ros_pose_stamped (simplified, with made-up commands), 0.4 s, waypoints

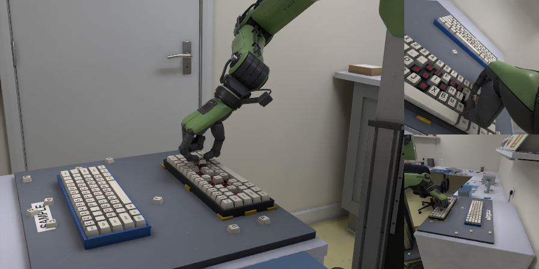R 296 -370 47, -4 -12 -99, 88 -47 2, 4, tips 17 32 107, 19 58 108, 6 43 68, -10 41 61. Base. Camera 994 187 364, -75 -60 -28, -62 78 1
pose: {position: {x: 0.2961, y: -0.3700, z: 0.0470}, orientation: {x: 0.856, y: 0.512, z: -0.048, w: 0.043}}
gripper: {position: 0.0036}
thumb: {thumb_x: 0.0172, thumb_y: 0.0322, thumb_z: 0.1072}
index: {index_x: 0.0186, index_y: 0.0582, index_z: 0.1083}
middle: {middle_x: 0.0064, middle_y: 0.0434, middle_z: 0.0683}
ring: {ring_x: -0.0105, ring_y: 0.0411, ring_z: 0.0613}
base: {forward: 0.0000, left: 0.0000, turn_left: 0.000}

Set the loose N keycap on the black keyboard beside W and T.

pose: {position: {x: 0.2942, y: -0.3703, z: 0.0406}, orientation: {x: 0.851, y: 0.520, z: -0.056, w: 0.044}}
gripper: {position: 0.0005}
thumb: {thumb_x: 0.0172, thumb_y: 0.0344, thumb_z: 0.1058}
index: {index_x: 0.0188, index_y: 0.0552, index_z: 0.1068}
middle: {middle_x: 0.0063, middle_y: 0.0434, middle_z: 0.0687}
ring: {ring_x: -0.0104, ring_y: 0.0412, ring_z: 0.0617}
